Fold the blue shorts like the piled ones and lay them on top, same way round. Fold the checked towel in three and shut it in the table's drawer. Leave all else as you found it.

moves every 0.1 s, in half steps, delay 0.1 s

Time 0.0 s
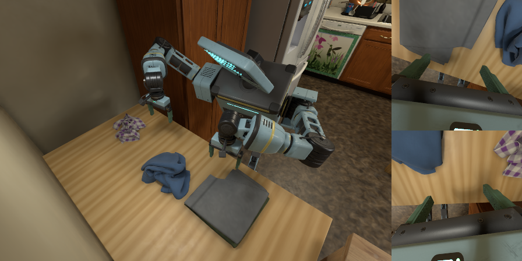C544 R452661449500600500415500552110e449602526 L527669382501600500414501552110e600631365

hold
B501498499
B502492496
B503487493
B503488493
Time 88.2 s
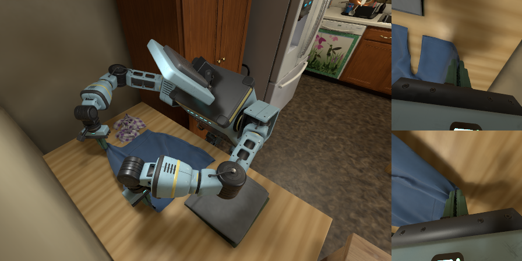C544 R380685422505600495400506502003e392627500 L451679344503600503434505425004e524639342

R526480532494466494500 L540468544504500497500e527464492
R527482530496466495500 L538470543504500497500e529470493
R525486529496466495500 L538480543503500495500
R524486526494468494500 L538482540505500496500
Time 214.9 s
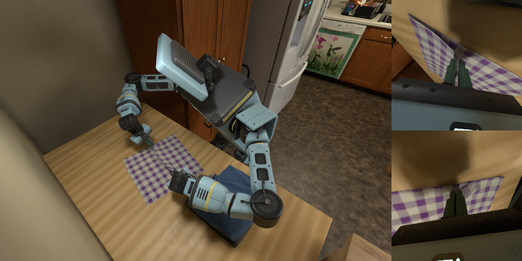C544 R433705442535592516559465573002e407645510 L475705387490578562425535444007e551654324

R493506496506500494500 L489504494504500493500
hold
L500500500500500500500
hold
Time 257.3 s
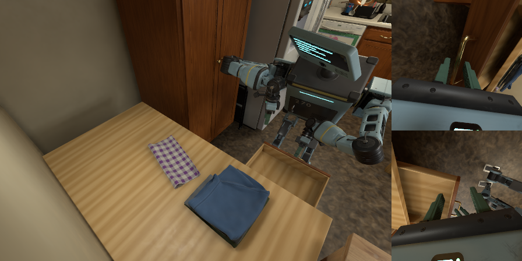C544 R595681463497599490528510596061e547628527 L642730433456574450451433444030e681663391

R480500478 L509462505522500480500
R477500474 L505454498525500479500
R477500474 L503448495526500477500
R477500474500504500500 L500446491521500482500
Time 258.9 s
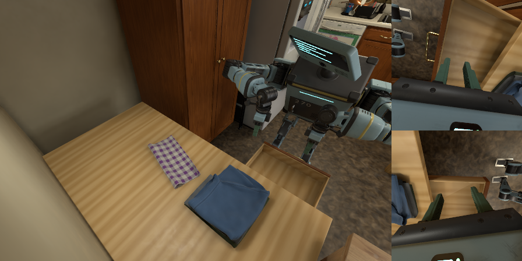C544 R576680440495600492548510587061e549629516 L635690411489598486441482422030e706637379

R472500467497506501500 L472472447501498498500
R472500467500504500500 L472476447504498497500
R470500466500504500500 L470478446504498497500
R471500464499504502500 L468480445504496497500
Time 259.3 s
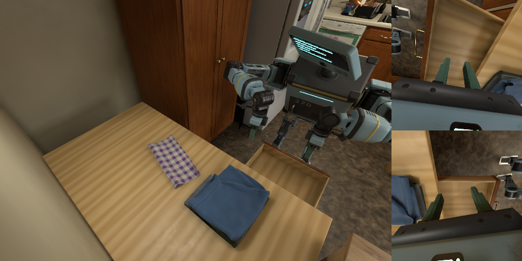C544 R570680432495599491551510585061e550630511 L629684399491599488442485420030e706634380

R470500464499506502500 L465482443
R470500464500506500500 L464486440501498498500
R469498465500504500500e512498473 L466488441504498497500
R473500470e512492477 L469494452503498499500
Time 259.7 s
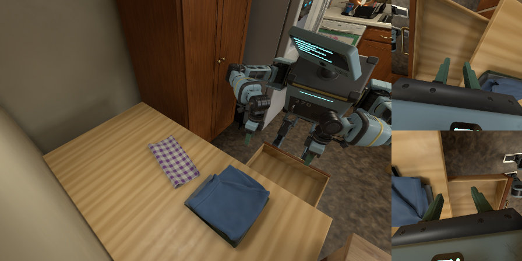C544 R563680424495600492555510583061e552631505 L621681386494599490443488419030e701634381

R483498477499502502500e508498484 L478496466500498500500
R492498489 L489498483
R496502498
L500500500
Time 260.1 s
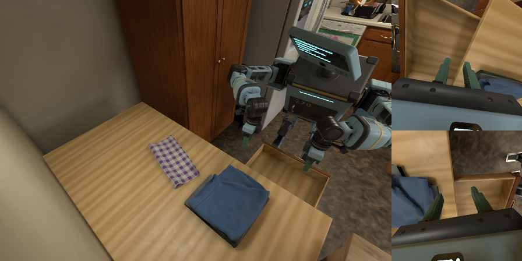C544 R560680420494599491556510582061e554630501 L618680380494599491444489418030e697634383

R500500500
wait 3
R498498499
hold
hold
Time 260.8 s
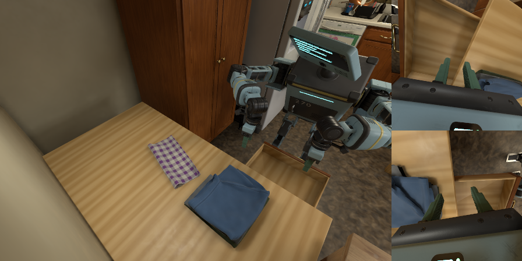C544 R560680420494599491556511582061e554630501 L618680380494599491444489418030e697634383

hold
B504499497
B512496488
B524491476
R495506497 B536486463
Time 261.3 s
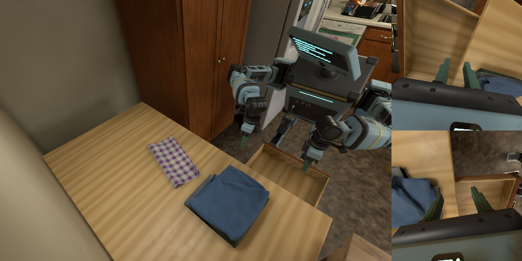C544 R557679421493599491557511582061e552630502 L615679380493599491443489419030e693634381

L492504498501500498500 B546481453
B552478446
B556477443
L500500500 B556477442
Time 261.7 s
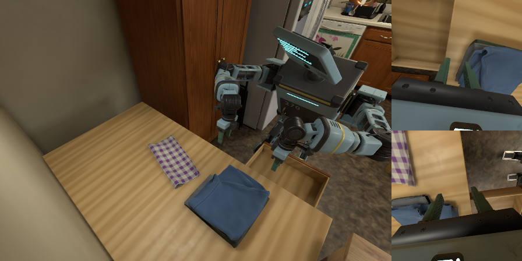C544 R528680430492599492567511573061e534630511 L578680381493599492432489427030e657634372

B554477443
B550479448
R501498503 B542483456
B532487466
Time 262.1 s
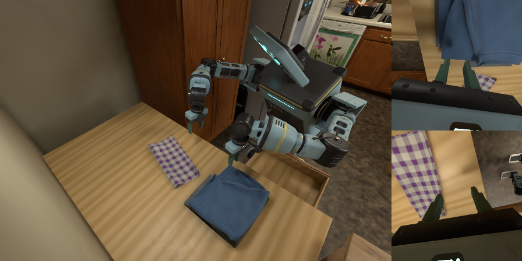C544 R492680447492599494579511560061e513630526 L534680390492599493421490440030e610634368

B521492478
B509497490
hold
hold
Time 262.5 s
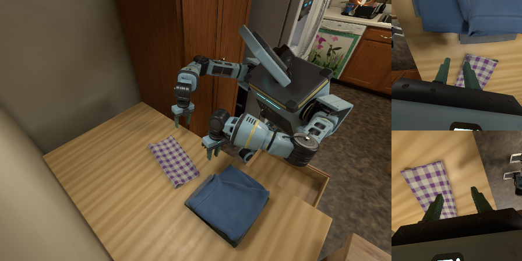C544 R478680456491599494583510554061e505630533 L515680397492599494417490446030e590634369

hold
hold
hold
hold
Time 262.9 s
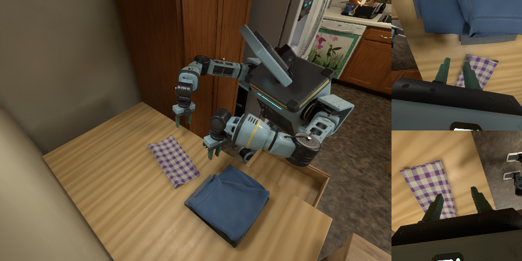C544 R479680456491599494583511555061e505630533 L517680397491599494417489446030e591634369

hold
R485506499500500500495 L484504501500500500522
R469512499 L463512501
R455522499501502498496 L449520502501502498500
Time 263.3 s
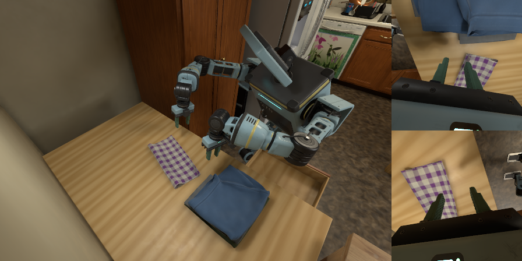C544 R477680456491599494583511555056e505631532 L514680397491599494417489446043e590634369

R447528497 L440524502
R449530498501502498500 L440528502500502500500
R454532498 L447534502500502500500
R462534498500502500500 L456536502501502498500
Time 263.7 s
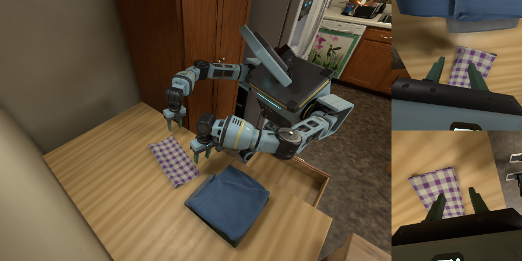C544 R466686455493600495584509553052e505635527 L502686397492600495416491447052e581637379

R469536499502504501500 L465538502
R478536499 L475540500502502501500
R487540500501502498500 L485540499
R494542499e501514494 L493544501500502500500
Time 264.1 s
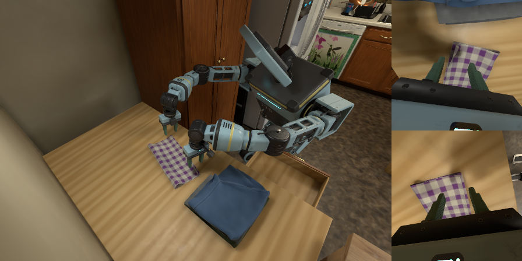C544 R460695455493600496585508552052e505640523 L495695397493600496415492448052e575642388

R501546498 L497546501
R500546500 L500552500
R500548500 L500554500
R500542500 L500548500
